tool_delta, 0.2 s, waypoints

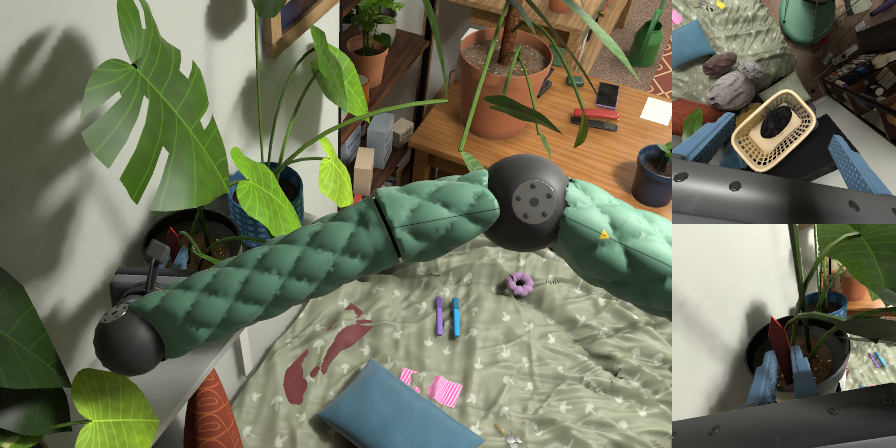R -236 781 697, 4 33 94, 100 0 -4, 17. L 319 641 156, 0 100 0, 28 0 -96, 110. Camera 2160, 0 71 70, 100 -1 0

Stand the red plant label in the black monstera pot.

R497501502499498500495 L500500500
